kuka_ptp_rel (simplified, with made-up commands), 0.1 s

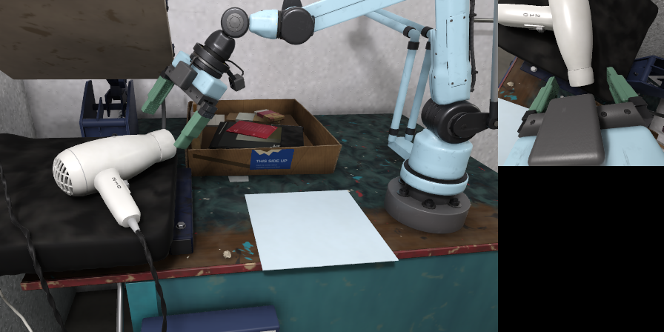R joints 9 16 110 8 55 -55, 525 -58 189, 58 2 -81, 57 -73 39, 94. Camera 477 579 421, -15 -88 -45, -99 15 3

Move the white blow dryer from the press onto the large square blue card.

PTP_REL {A1 -0.74, A2 2.15, A3 0.95, A4 -0.52, A5 -0.09, A6 0.90}
